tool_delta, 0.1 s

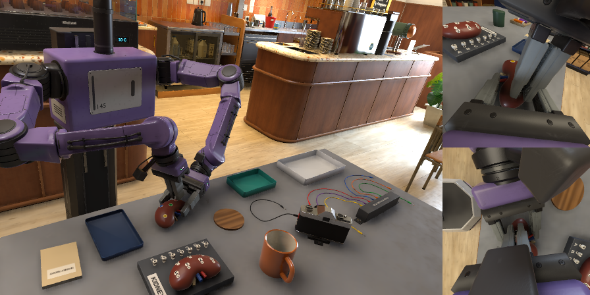R -57 526 726, 26 96 13, 83 -16 -53, 8. L -61 555 705, -44 39 -81, -88 0 48, 65. Camera 576, 6 45 89, 99 -13 0

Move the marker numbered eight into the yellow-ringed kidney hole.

R500500498500500500492 L496500502500499500490
